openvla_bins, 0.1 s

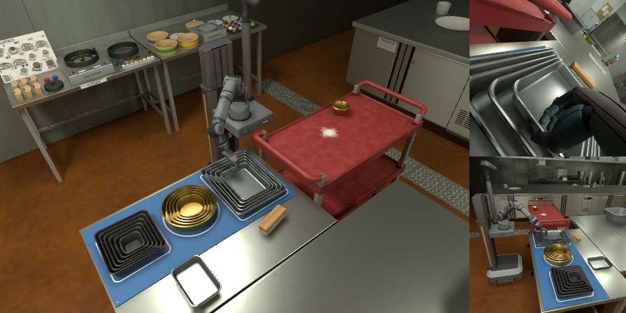R -5 61 1666, 3 75 66, 66 48 -57, 8, tips 14 24 104, 17 45 100, 3 44 96. Base. Camera 1990, -5 -75 -66

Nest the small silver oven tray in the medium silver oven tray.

127 114 119 128 132 129 32 128 128 128 128 127 128 128 127 128 128 128 128
